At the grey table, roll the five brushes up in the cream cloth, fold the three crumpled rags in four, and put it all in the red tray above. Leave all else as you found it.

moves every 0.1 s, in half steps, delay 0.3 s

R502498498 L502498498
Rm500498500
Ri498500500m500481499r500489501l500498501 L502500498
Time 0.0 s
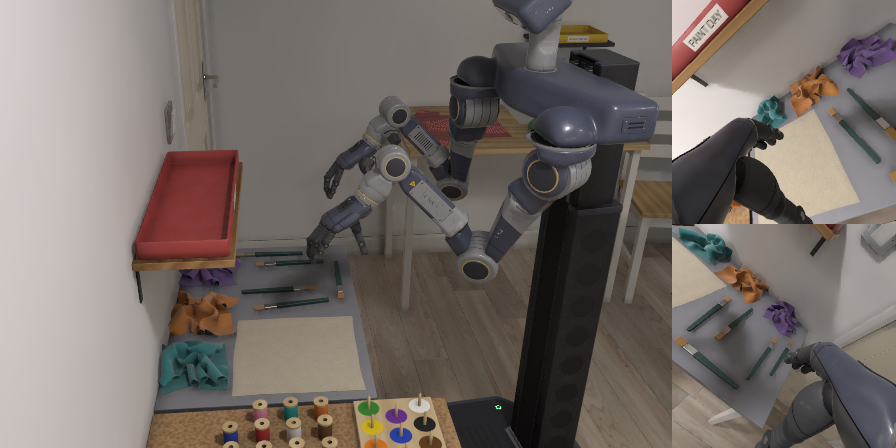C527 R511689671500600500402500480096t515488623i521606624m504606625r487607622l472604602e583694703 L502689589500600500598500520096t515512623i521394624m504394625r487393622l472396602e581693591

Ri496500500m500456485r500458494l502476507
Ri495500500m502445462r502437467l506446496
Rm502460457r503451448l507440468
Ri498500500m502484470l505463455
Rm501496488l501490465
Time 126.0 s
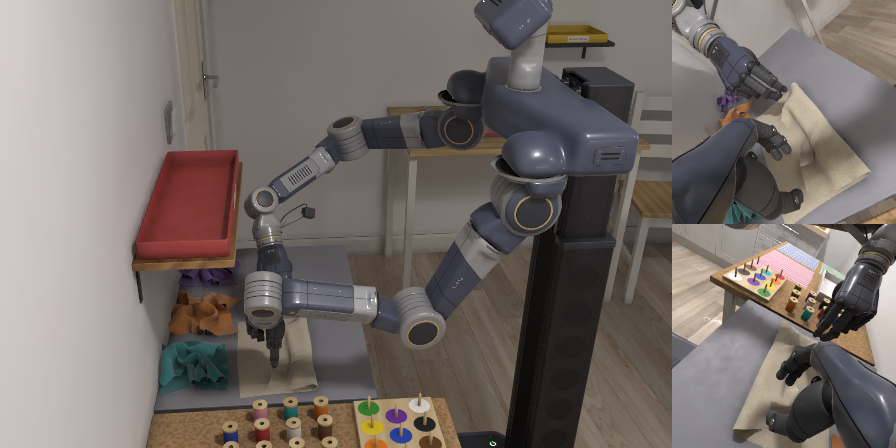C527 R474720585520598502509500400040t515519624i524574625m506575625r490540566l479539560e509649663 L469719538499600500509500400045t515483624i524423626m506423626r490460566l479461560e539689525

R460504504498500516500 L482512496500500504500
R462508504498500516500 L484512496502500504500
R464510502498500512500 L486512496
R468512500498500510500 L486510498502500504500
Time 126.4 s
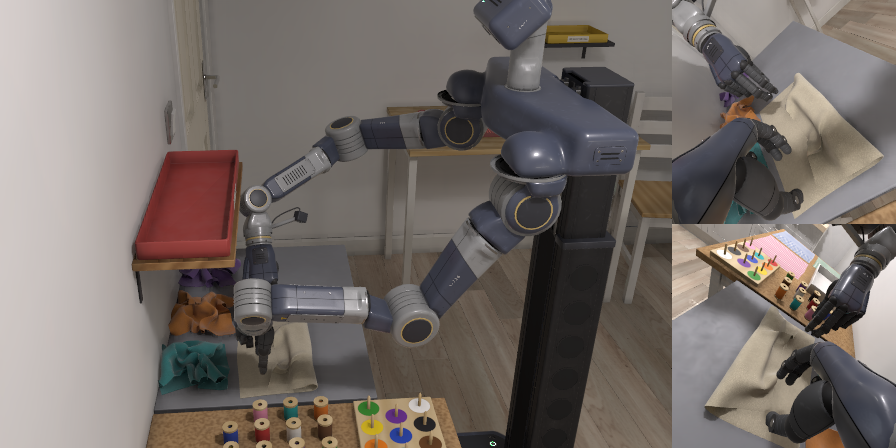C527 R464721585508600501509500400042t514518624i524576625m506576625r490540566l479539560e508649661 L463722536497600500509500400045t515483624i524423626m506423626r490460566l479461560e536687524

R472516500498500508500 L488510498502500504500
R474518500498500508500 L488512498502500504500
R474518500498500508500 L488512498502500504500
R474514500498500506500 L488512498504500502500
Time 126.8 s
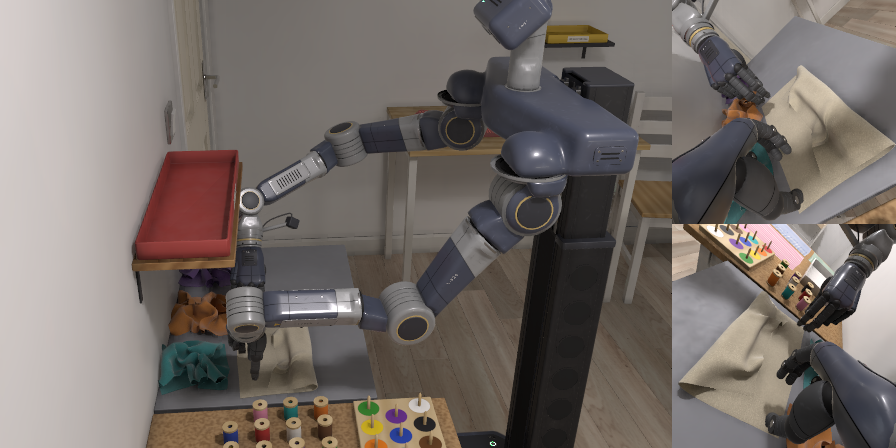C527 R455724586499600499509499400044t514517624i524576625m506576625r490540566l479539560e508651658 L459725536495600501509502400045t515483624i524423626m506423626r490460566l479461560e534685523

R486508500
R498502498500500502500
R502498500
hold
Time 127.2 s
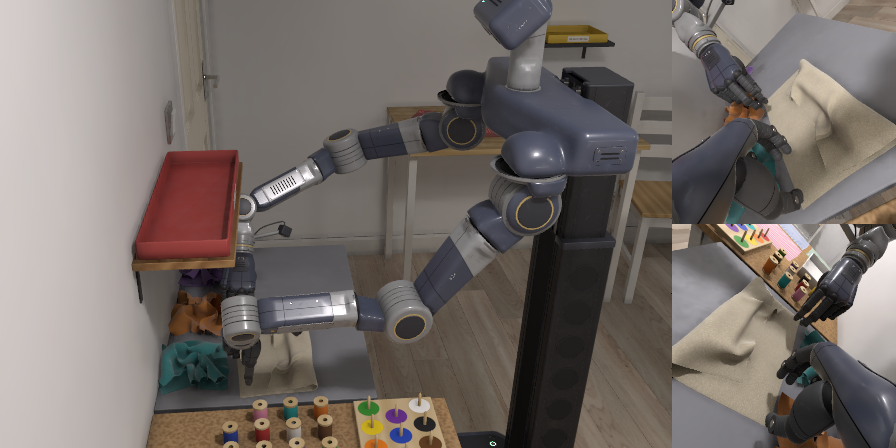C527 R448728586494600498509498400044t514517624i524576625m506576625r490540566l479539560e507655653 L456728535493600504509505401045t515483624i524423626m506423626r490460566l479461560e532684522

hold
hold
R520496490500500512500t501504500i500498500m500498500e510494528 L514498508498498514500t500497500i500502500m500502500
R538494480498502526500t501509499i500496500m500496499r500501498l500500498e518494554 L530496516498498526500t500492499i499505499m500504499r500500498l500499498
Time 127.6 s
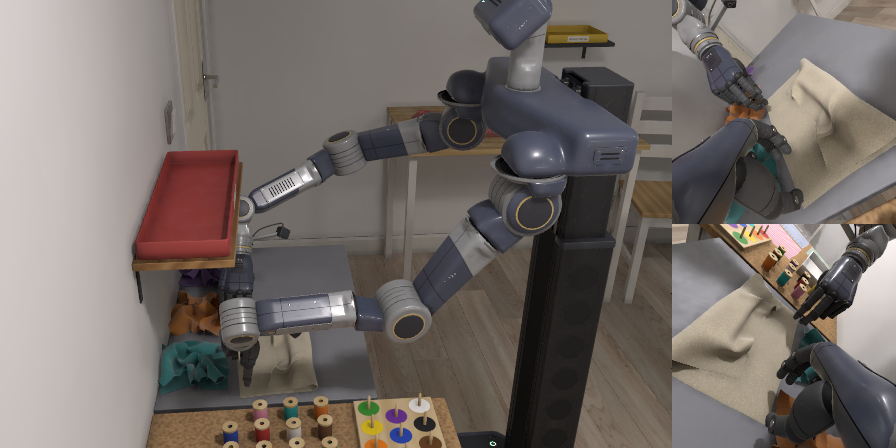C527 R448728586493600498509498400044t514517624i524576625m506576625r490540566l479539560e507655653 L456728535493600504509505401045t515483624i524423626m506423626r490460566l479461560e532684522

R548494478496502530500t501504500i500498500m500498500r500501500l500501500e524496558 L538494522498500530500t500498500i500502500m500501500r500501500l500499500
R548494478496500530500t501508498i500495499m500495499r500500498l500501499e520494546 L536494520498500530500t500493499i500504499m500504499r500500499l501500499
R544496478496500530500t500501500i500499500m500499500r500500501l500500501e516490536 L534496518498498530500t500499500i500502500m500503500r500500501l501500501
R542496476496500528500t500506499i500496499m500497499r500500499l500500499e508480526 L532498518498498528500t500496500r500499500l501500500
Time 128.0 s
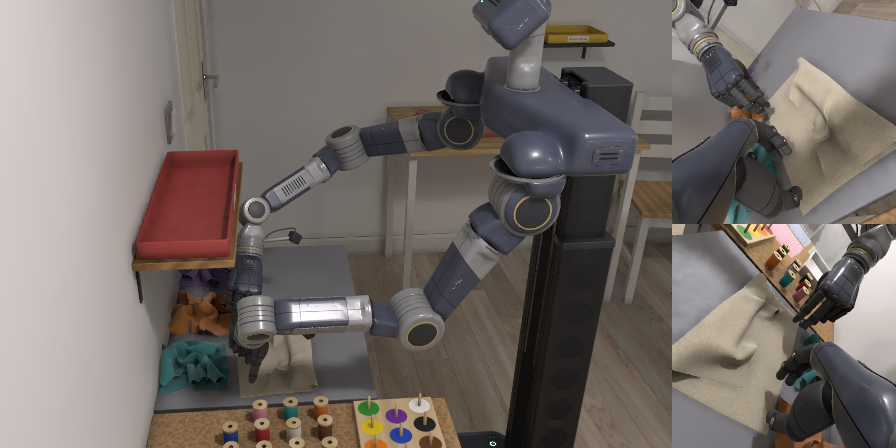C527 R452728583481598497508499400036t515523624i524573625m506574625r490540565l479539559e509654660 L459727537481598503509505401037t515479624i524426625m506426625r490460565l478461559e539689525

R540498478496500526500t499498500i500500501m500500501r500500501l500499501 L530500518498500526500t500500501i500501501m500502501r500500501l500500501
R538502480496500522500t500506499i500496499m500496499r500500499l500500499 L530502518500500522500t500497500i500501500m500502500
R532506484498500516500t500496501i500500501m500500501r500500501l500500501 L524508514500500516500t501488497i499506499m500506498r500500498l500500498
R526512486498500510500t500496501i500501500e498504494 L518514510500500510500t500501500i500502500m500501500r501500500l500501500
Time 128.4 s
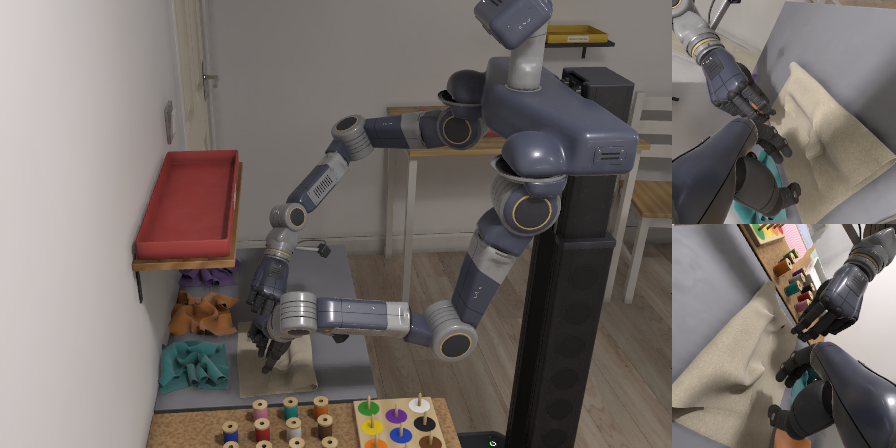C527 R462727578458590494509498400028t515527623i524570625m506571625r490540565l479539559e512649669 L466726542457590500509505401032t515475624i524429625m506429625r490460566l479461559e559700528

R518516488m500501501e504520496 L514518508t499504501r500500501l500500501
R512518492e504522496 L512518506r500500501l500500501
R508516496e502518494 L508516504
R506514496e502512496 L506514502
